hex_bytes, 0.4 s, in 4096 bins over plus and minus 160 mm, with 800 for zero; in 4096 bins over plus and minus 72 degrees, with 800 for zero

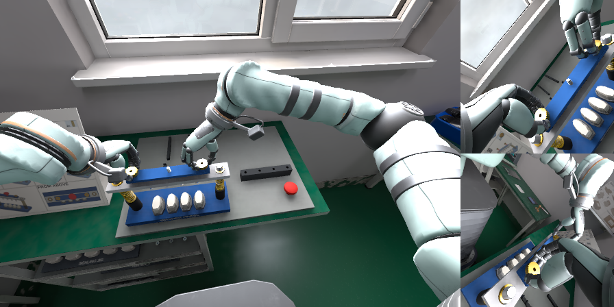R -59 346 268, 1 100 0, -94 1 -35, 19, tips 13 24 104, 20 55 105, 5 57 105. L -221 346 241, 0 100 -1, 0 -1 -100, 19, tips 14 -24 104, 19 -55 105, 5 -56 105. Base. Head -9 41. Camera 552, 2 76 66, 100 -2 0

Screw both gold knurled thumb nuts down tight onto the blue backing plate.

8097FF8028067FBCD4F4980383A7F87FE7E87F58017E57E97FF8068058007F4D11F2A800800800800800800800800800800800800800800
